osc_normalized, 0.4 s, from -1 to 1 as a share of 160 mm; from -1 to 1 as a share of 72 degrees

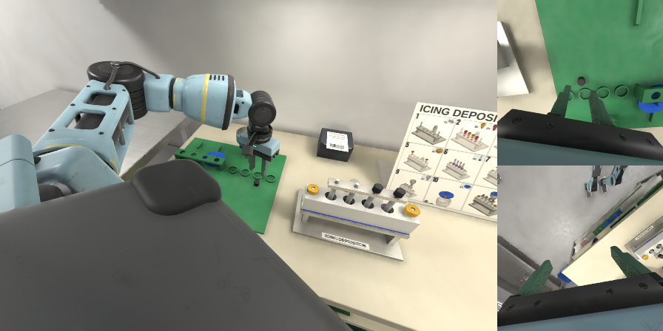R 349 -314 1304, 0 0 -100, 0 100 0, 110. L 447 390 965, 0 0 -100, -20 98 0, 35. Base. Head 48 43. Camera 114 62 1410, 49 55 -68, 75 -67 0

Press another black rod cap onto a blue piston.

[0.000, 0.000, 0.000, 0.000, 0.000, 0.000, -1.00, 0.001, 0.012, -0.126, 0.000, 0.000, 0.000, 0.36, 0.000, 0.000, 0.000, 0.000, 0.000]
